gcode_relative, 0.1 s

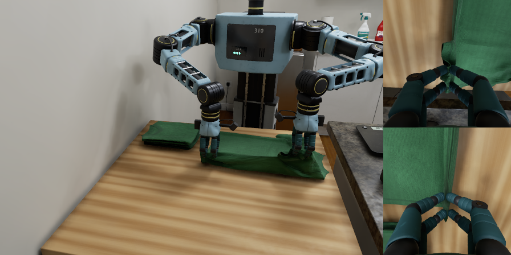R 502 -23 900, 0 0 -100, 98 18 0, 0, tips 19 -10 129, 19 6 128, -19 8 129, -19 -8 129. L 473 270 956, 0 0 -100, -97 -22 0, 0, tips 18 9 129, 19 -6 128, -19 -8 128, -19 9 129. Base. Camera 1348 293 1425, -82 -37 -43, -41 91 -2

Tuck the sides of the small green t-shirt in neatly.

T1 G91 G1 X-2.3 Y-1.3 Z0.1
T2 G91 G1 X-10.0 Y-1.4 Z-0.8 A0.0 B0.0 C-1.6 S0.0
